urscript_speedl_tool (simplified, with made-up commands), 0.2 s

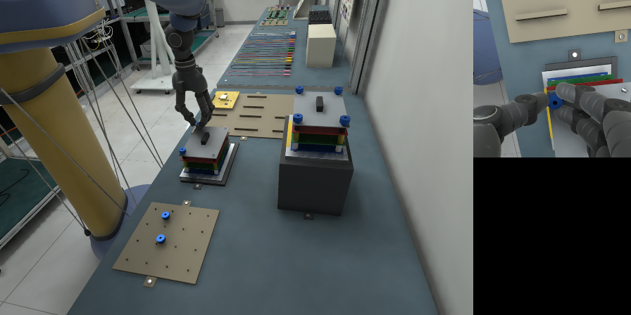R -163 433 749, 1 100 0, 93 -1 -38, 7, tips 0 -15 176, 15 14 177, -15 14 178. Base. Camera 538, -4 62 78, 100 7 0

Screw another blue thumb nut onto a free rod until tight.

speedl(in_tool([0.000, 0.004, -0.002, 0.00, -0.01, 1.50]), a=5)
rq_move(255)
set_thumb([0.000, 0.009, -0.002])
set_index([0.000, 0.000, 0.000])
set_middle([0.000, -0.007, -0.001])
set_base([0.000, 0.000, 0.00])
